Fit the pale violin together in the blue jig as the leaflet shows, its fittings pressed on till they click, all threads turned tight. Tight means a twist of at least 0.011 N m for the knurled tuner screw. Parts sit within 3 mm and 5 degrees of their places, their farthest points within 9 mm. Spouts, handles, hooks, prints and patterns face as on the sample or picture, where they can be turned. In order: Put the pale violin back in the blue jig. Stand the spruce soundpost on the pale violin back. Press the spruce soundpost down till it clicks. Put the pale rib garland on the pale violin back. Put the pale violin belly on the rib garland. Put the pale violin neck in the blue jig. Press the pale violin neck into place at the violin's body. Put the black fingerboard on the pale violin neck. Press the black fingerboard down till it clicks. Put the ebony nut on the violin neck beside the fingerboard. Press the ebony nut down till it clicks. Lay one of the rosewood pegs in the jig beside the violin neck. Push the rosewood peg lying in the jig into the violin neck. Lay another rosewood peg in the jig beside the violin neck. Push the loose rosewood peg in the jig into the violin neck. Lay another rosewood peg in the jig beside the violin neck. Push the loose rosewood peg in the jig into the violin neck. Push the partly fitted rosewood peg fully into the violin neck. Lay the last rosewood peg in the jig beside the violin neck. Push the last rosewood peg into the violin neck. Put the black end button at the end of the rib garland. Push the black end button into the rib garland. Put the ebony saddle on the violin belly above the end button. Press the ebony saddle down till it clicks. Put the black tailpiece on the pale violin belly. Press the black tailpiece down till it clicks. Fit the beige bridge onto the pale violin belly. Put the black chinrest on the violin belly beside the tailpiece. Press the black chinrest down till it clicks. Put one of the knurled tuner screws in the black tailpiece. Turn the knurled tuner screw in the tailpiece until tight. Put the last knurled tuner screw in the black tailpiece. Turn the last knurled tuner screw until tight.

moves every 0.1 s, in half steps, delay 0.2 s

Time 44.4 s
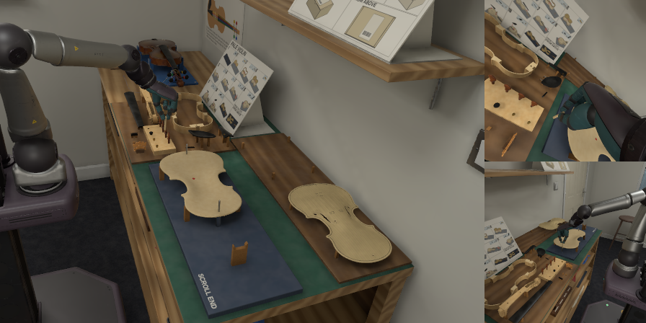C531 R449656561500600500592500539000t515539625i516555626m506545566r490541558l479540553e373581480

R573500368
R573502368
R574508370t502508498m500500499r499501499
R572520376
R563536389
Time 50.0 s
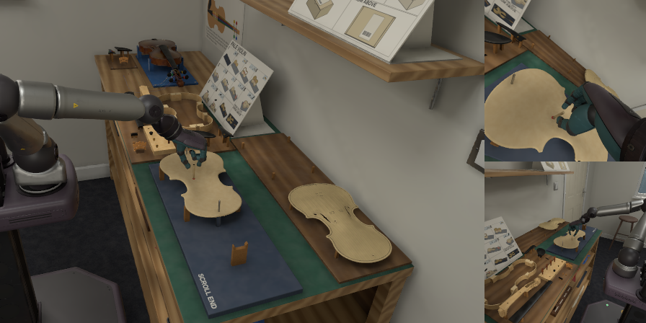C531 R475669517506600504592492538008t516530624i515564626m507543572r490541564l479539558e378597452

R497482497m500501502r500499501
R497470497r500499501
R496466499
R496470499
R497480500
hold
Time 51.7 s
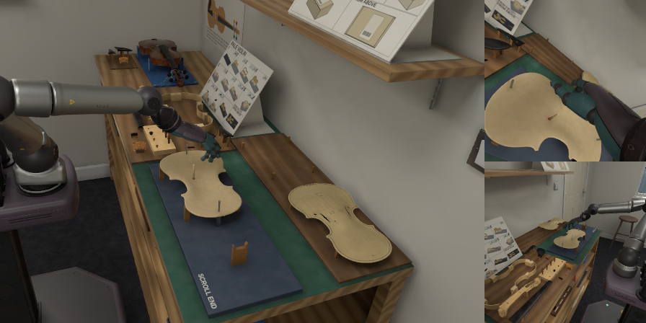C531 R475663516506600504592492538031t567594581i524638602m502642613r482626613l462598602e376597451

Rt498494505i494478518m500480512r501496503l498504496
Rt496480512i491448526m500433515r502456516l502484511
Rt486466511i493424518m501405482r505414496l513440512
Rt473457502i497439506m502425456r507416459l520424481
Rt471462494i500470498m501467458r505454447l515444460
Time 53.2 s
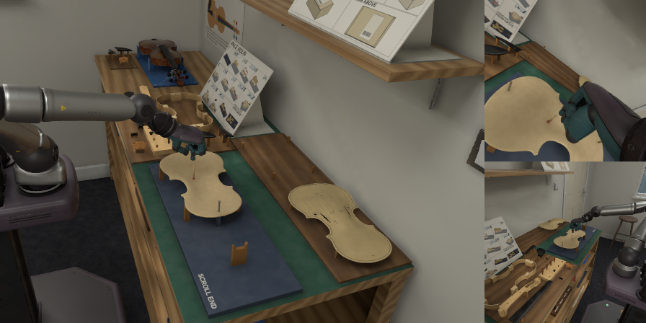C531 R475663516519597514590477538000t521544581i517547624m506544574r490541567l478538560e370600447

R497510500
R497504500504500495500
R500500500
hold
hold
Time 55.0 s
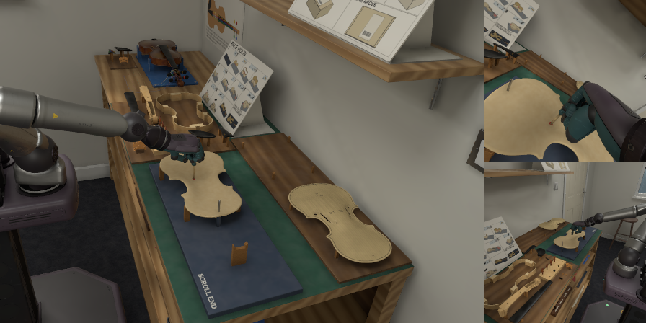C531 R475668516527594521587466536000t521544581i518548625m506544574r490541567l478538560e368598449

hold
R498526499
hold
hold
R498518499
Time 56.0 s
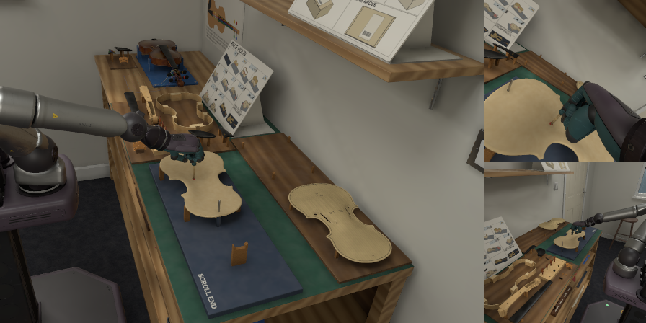C531 R475668516527594521587467536000t521544581i517547624m506544574r490541567l478538560e368599448

R498474499i500500501
hold
hold
hold
Ri500501500
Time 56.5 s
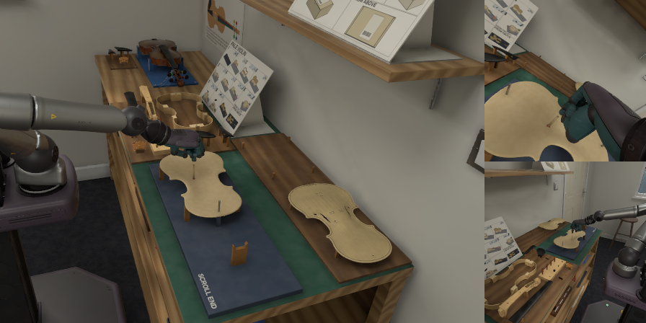C531 R475664516526594520587468536000t521544581i517548625m506544574r490541567l478538560e367601446

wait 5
R502502501
hold
hold
hold
hold
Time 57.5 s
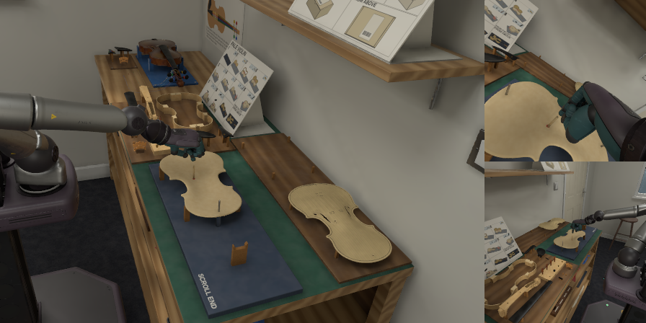C531 R475664516526594521587468536000t521544581i518546624m506544574r490541567l478538560e368601446

R497490500
R497482500
R497468500
R499462502
R499460502
R500468500
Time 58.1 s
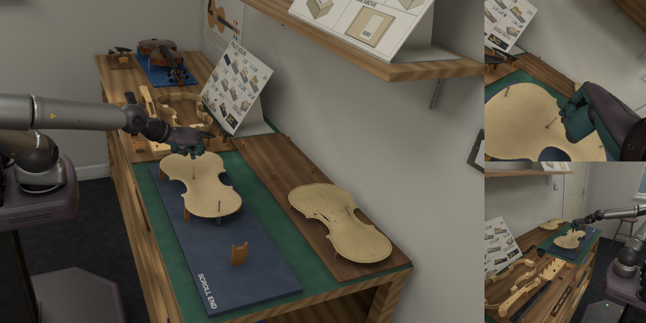C531 R475662516527594521587467536000t521544581i518546624m506544574r490541567l478538560e367602445

R500478500
hold
hold
hold
hold
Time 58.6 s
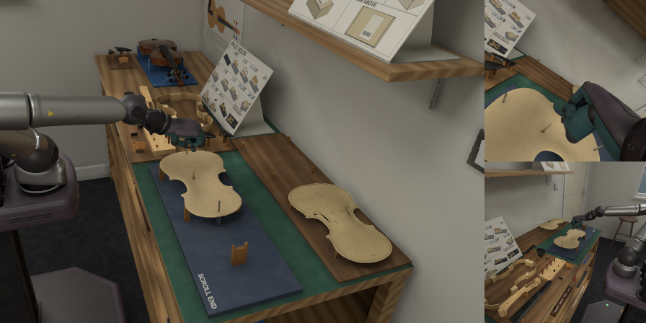C531 R475656516527594521587467536000t521544581i518546624m506544574r490541567l478538560e366603444

Rt499500502i499506502m500500501
Rt497497519i497528505m499503511r500500505l500500501
Rt496476538i497556499m498527534r498507527l500499514
Rt496446536i502566488m498565538r497547547l496521541
Rt496426506i503558478m499578519r493579534l491562538
Rt497445490i504530482m500554500r498572510l492585504
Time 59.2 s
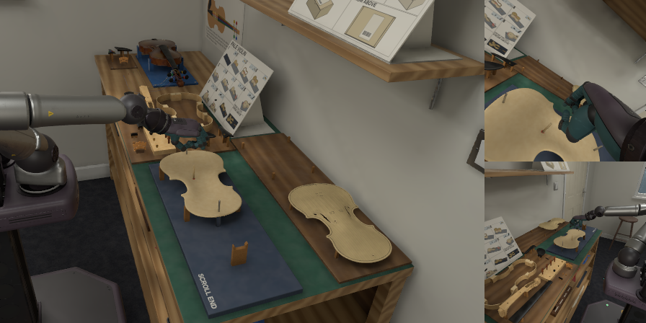C531 R475656516527594521587467536049t517520619i515598626m504571611r487551599l477539581e366603444

Rt499472485i504513490m500525493r503544490l495562483
Rt500489491m500510495r503519491l499527481
Rt500496496l500507492
R497500503t500505505i500489509m500491508r501491508l503491509
R496500515t500512509i500487510m500488510l503489511
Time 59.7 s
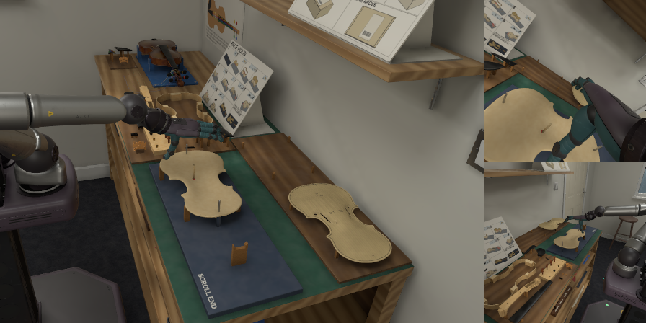C531 R475656516527594521587467536096t515464607i521630608m504630608r487630605l469624585e366603444

R494500533499500502500t500512509i500486510m500488510r500487509l502493506
R491500559496500502500t500509506i500493505m500494504r500495504l500497502
R485502586495500503500t500505503m500496502r500497502
R481502610493500505500t500501501i500498500
R478502626494500508500t500496497i500497501m500497501e522422620
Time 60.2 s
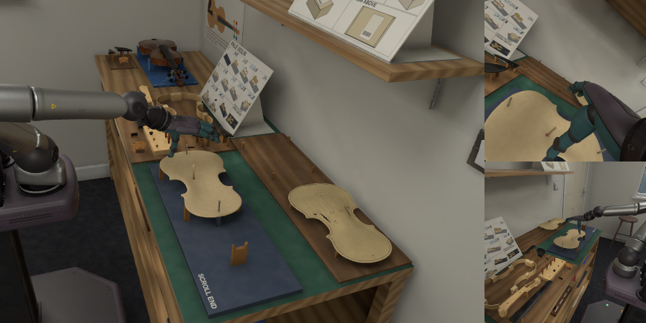C531 R474656524526595519588469537096t515478618i521614620m504616620r487616616l473610599e367596451

R477502638494500508500t500496498i500500499m500499501e523426631
R477502640494502508500t500502501i500502499m500501500e521436637
R476502642495502506500t500505502i500501500m500500499
R478502636495502506500t500501500m500500499
R479500622495500506500t500501500i500501500m500499501
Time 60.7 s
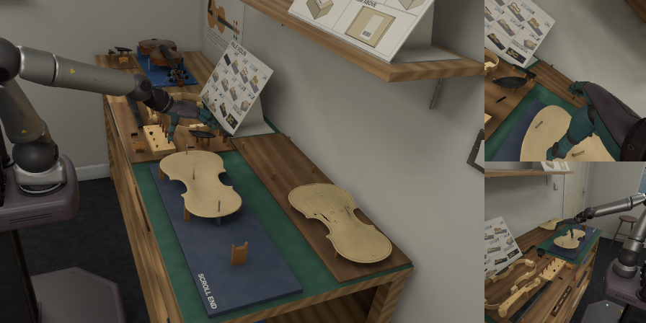C531 R470657550520597514589476537096t515479618i521614619m504614621r487615617l472609599e372582477

R480498607495500503500t500504501i500498500m500499501
R481496597495500503500t500501500i500499500m500501500e524490566
R481498597495500503500t500499500i500501500m500501500l500502499e552502537
R484498600496500505500i500501500e576510520
R483500610496500505500l499503498e592516526
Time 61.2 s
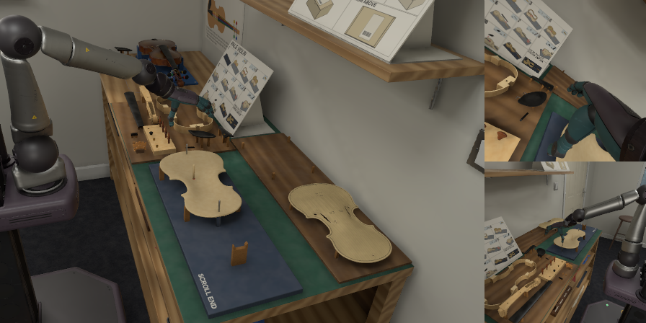C531 R466657572517598511590480538096t515480618i521613620m504614621r487615617l472609599e376578495

R481502623495500506500e605524538
R476502635493500505500e613530555
R474504641492500507500e612538572
R473504642492500507500e605544587
R473504642492500507500e593550601
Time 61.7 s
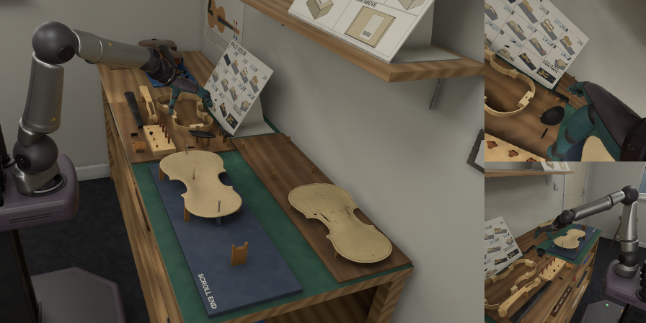C531 R463657596512599507591486538096t515479618i521613620m504615621r487615617l471612597e397583503

R473502642495500506500e580554611
R473502642495500506500e566558619
R472510640495500506500e553564625
R473524635492500507500e543570632
R475544626493500505500e532574629
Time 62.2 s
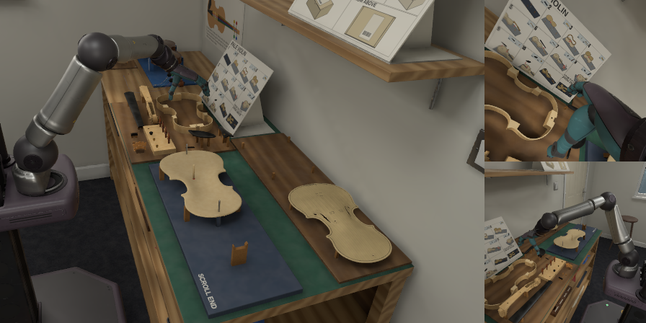C531 R458658625507600502592492538096t515479618i521613620m504615621r487615617l471612597e413593524

R480568615495500506500
R483584594496500505500
R486590571
R490580548499500502500
R492564532
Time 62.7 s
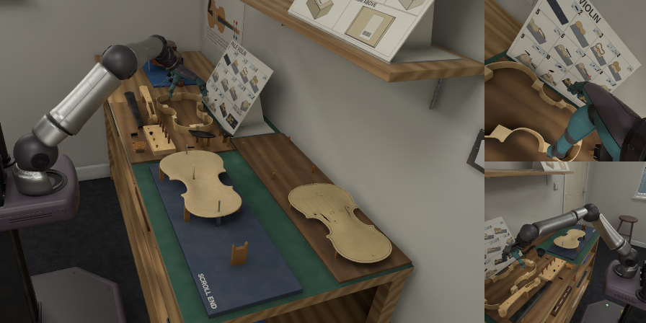C531 R454671647503600498592498538096t515479618i521613620m504615621r487615617l471612597e418608547

R495542519
hold
hold
hold
hold
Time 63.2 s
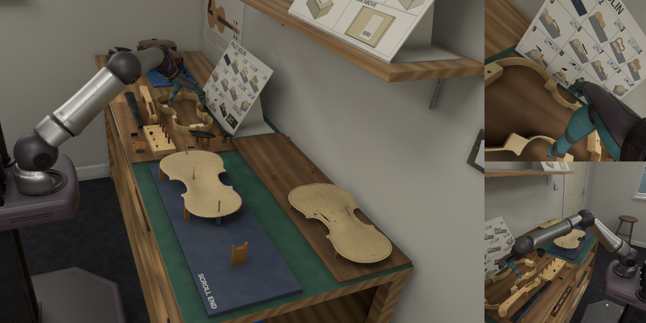C531 R453680651503600497592498539096t515479618i521613620m504615621r487615617l471612597e419612552

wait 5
R499496494
hold
hold
R498496496
hold
hold
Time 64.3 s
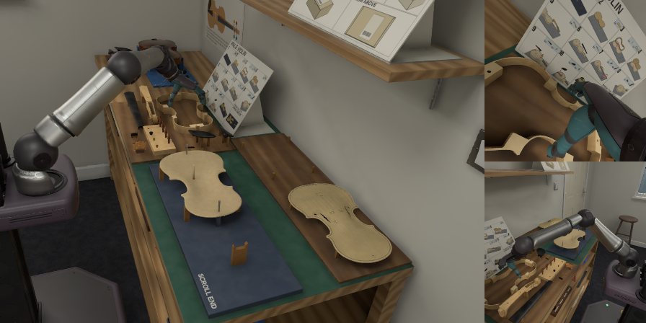C531 R453680651503600498592498539096t515479618i521613620m504615621r487615617l471612597e419612552

R498510496
R498522496
R498534496e510516503
R498540496
R499538494
R498532496
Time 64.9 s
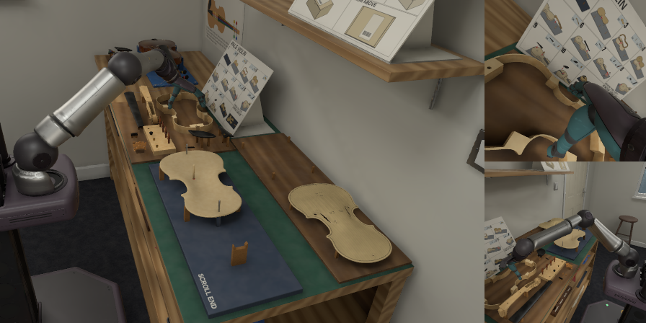C531 R453685651503600498592498539096t515479618i521613620m504615621r487615617l471612597e420613552

R498520496
R500510497
hold
Rt500504502i500496502m500496502r500496503l500496503
Rt500512504i500494502m500496501
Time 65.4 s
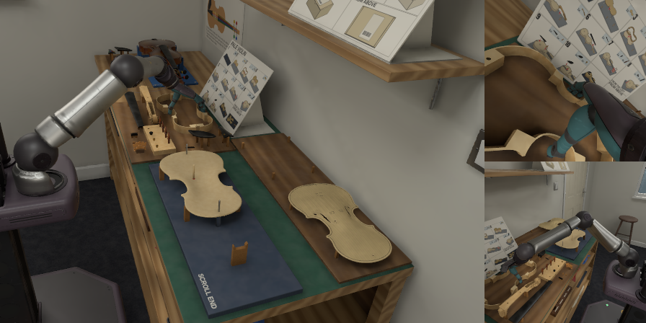C531 R453689650503600498592498539096t515479618i521613620m504615621r487615617l471612597e420615552

Rt500504502i500497502m500497502
Rt501515504i500494502m500496501
Rt500497499i500501500m500499500r500499500
Rt500509502i500495502m500496501
R497498497t500516502i500491502m500495501r500495502l500495503
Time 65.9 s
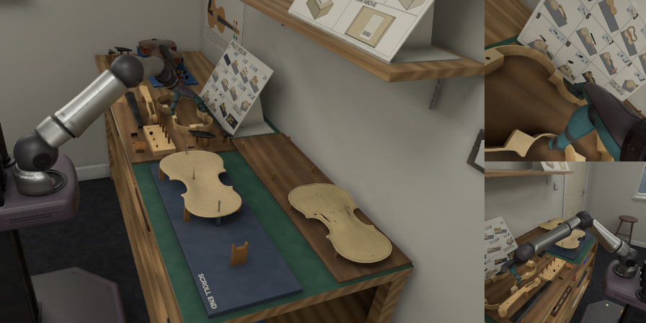C531 R453689650503600498592498539096t515491623i521607622m504609623r487611620l471608600e420615552

Rt501534502i500482504m500490502r500495502
Rt502542499i499477504m500489501
Ri499477504r500493502
R497498497t502538501i499475505m500482501r500494502l501498502
Rt502534503i500476506m500485502r500495501l501493504
Rt501522503i500484504m500490501r500497501l501495503
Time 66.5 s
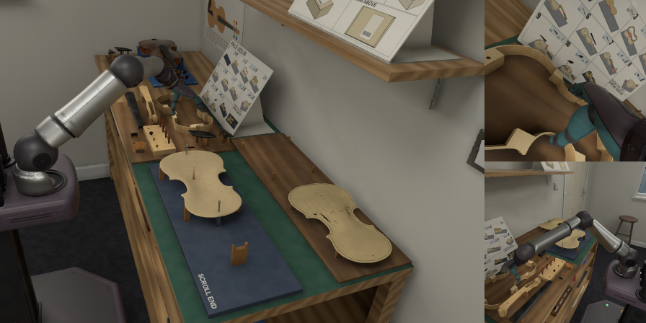C531 R453689650503600497592499539095t515495624i521606623m504605624r487609621l471603603e420615552

Rt500509501i500495501m500498500r500501500l500501499
Rt500503500i500500499m500502499r500502499l499505497
R498500496t500503500l499502499
Rl499500500
Rt500509502i501500500m500495502l500502499
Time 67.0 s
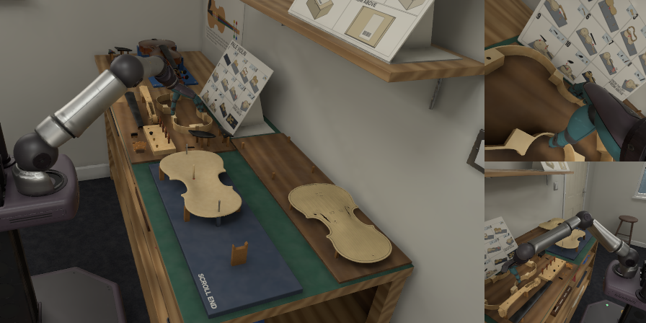C531 R453689650502600498592499539096t515492623i521608622m504606624r487609620l472599605e420614552

Rt501528502i500491503m500489502r500497501
R498498496t502548498i500480504m500484501r500495502l500504498
Rt503554495i499475505m500481501r500493502
Rt502554494i499474505m500480501r500492502
Rt502555493i500473505m500479501r501491502
hold
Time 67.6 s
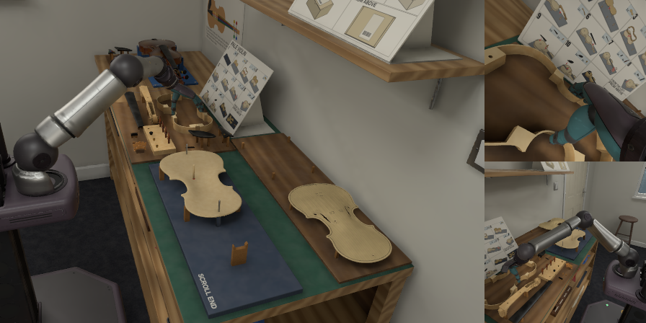C531 R452689650503600498592499539096t516497624i520609622m504606625r487610620l472601604e420614552

Ri500472505
R497500497
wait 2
R498486499
R498470499
R498440499
R498416496t500553493i501471505
R499396492e488472483
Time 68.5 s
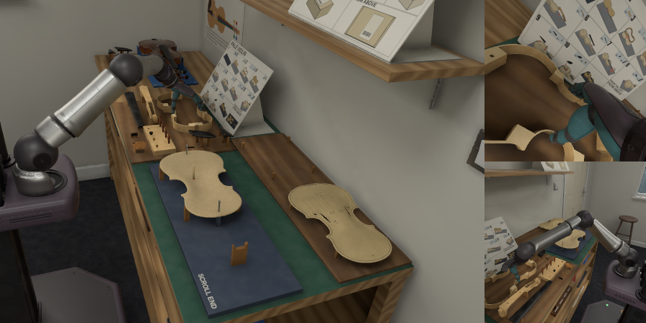C531 R452685650503600498592498539094t516498625i520608622m504606625r488609620l472601604e419613551

R503386480e490468474
R510402446e494456447
R517424411e497444418
R522452379e497438392
R528470363e493438381
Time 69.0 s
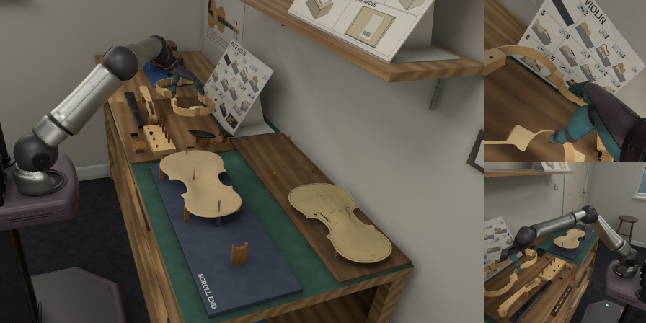C531 R454667644503600498592498539096t515497625i521608622m504606625r488610620l472601604e417605543

R528484356e483440378
R528488353e473444381
R527490352e463448383
R528492350e454454388
R529492352e444458394
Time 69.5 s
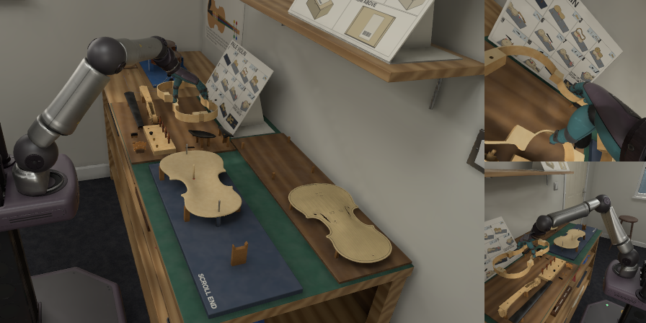C531 R459662616503600498592498539096t515496625i521608622m504606625r488610620l472601604e414592519

R529494352e437462400
R529494352e432468406
R529496352e429472412
R529496352e429478420
R529496352e431484424
